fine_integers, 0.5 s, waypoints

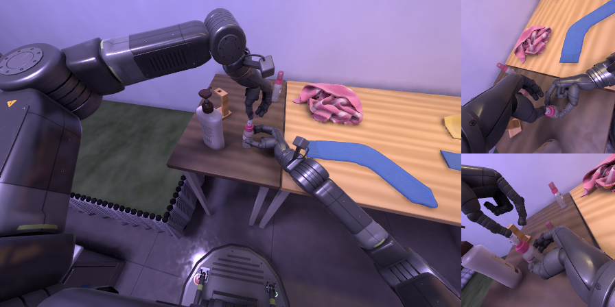R 531 6 51, 25 93 -26, 97 -26 1, 29, tips 16 22 124, 26 66 126, 7 66 126, -10 43 56, -22 42 51. L 544 -1 140, -14 3 -99, -70 70 12, 20, tips 15 -29 124, 24 -64 125, 7 -65 126, -10 -39 64, -21 -39 57. Base. Camera 165 11 458, 57 11 -81, 14 -99 -3
53083,572,5148,-16150,-12456,-12426,2866,1635,2244,12428,2572,6615,12622,672,6605,12550,-1031,4315,5599,-2204,4169,5071,54409,-58,14023,11650,-27927,-1264,1988,1540,-2943,12436,2402,-6410,12536,653,-6453,12582,-987,-3950,6393,-2140,-3913,5700,0,0,0

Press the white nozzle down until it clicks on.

53058,681,5105,-16170,-12451,-12400,1433,1732,5447,11327,2185,4683,11967,584,5314,12062,-1044,4340,5591,-2150,4127,5102,54439,-68,11422,11653,-27930,-1250,2010,1537,-2890,12437,2406,-6433,12497,660,-6436,12579,-992,-3965,6466,-2150,-3915,5977,-74,-10,0
